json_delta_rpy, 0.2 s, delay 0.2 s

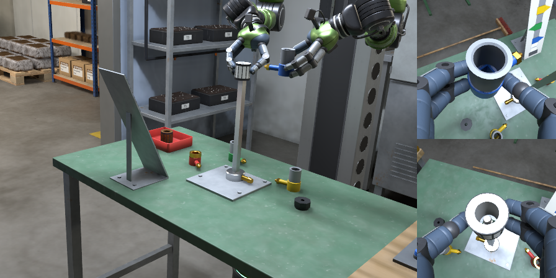R 525 33 332, 69 31 -66, 42 -91 1, 35, tips 0 -25 145, 12 26 146, -12 27 147. L 557 196 364, 66 -38 -64, -50 -86 0, 31, tips 0 24 145, 12 -24 147, -12 -25 146. Base. Camera 1544 848 563, -70 -64 -32, -69 73 5

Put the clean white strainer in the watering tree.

{"right": {"position": {"x": 0.0, "y": 0.2, "z": -31.5}, "grip": 0.16}, "left": {"position": {"x": -2.9, "y": -13.2, "z": -0.6}, "rotation": {"roll": 0.0, "pitch": 0.0, "yaw": -1.1}, "grip": 0.13}}
